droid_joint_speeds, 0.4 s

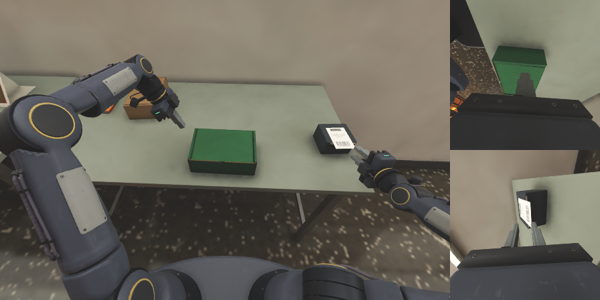R joints -75 -43 -105 117 -51 -10 -109, 481 -462 913, 94 3 -34, -34 -1 -94, 26. L joints 5 41 12 63 -3 78 -89, 578 158 962, -3 -42 -91, 100 -7 0, 0. Torso joints 439. Base. Head 0 50. Camera 49 -2 1449, 64 0 -77, 0 -100 0

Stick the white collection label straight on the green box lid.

[-0.03, -0.02, -0.03, -0.02, -0.01, 0.00, -0.01, 0.77, 0.00, 0.00, 0.00, 0.00, 0.00, 0.00, 0.00, 1.00, 0.000, 0.000, 0.000, 0.000, 0.00, 0.00]
